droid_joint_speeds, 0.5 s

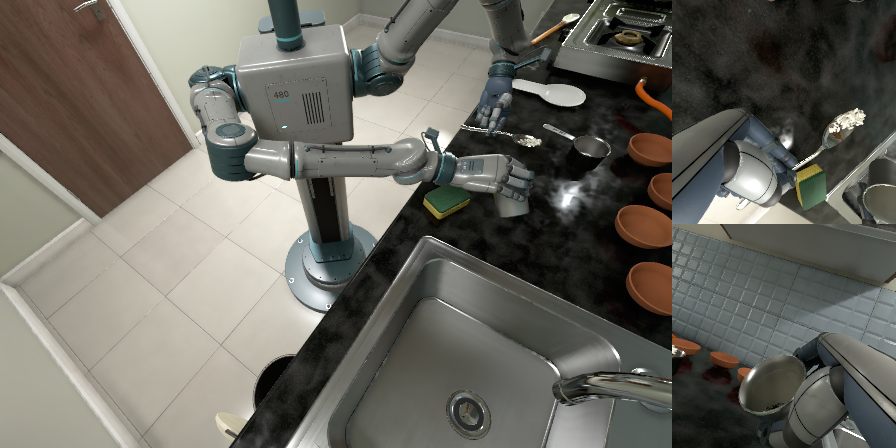R joints 98 -12 79 81 1 21 -71, 406 420 1024, 3 72 -70, 44 61 65, 56, tips 15 9 123, 21 80 123, 5 80 123, -12 78 120, -28 76 108. L joints 153 19 -96 129 95 -106 36, 208 466 999, 83 -54 -13, 0 -24 97, 0, tips 14 -41 121, 23 -54 121, 6 -54 122, -8 -28 65, -17 -31 57. Torso joints 759. Camera 821 68 1534, -58 -2 -81, 9 99 -9

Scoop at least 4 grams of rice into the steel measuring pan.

[0.02, -0.03, 0.00, -0.15, 0.48, 0.03, 0.18, 0.56, 0.000, 0.000, 0.000, 0.000, 0.000, 0.000, 0.000, 0.000, 0.000, 0.000, 0.000, 0.000, 0.000, 0.000, 0.000, -0.01, 0.02, 0.06, 0.03, 0.28, 0.28, 0.22, 1.00, 0.000, 0.000, 0.000, 0.000, 0.000, 0.000, 0.000, 0.000, 0.000, 0.000, 0.000, 0.000, 0.000, 0.000, 0.000, 0.000]
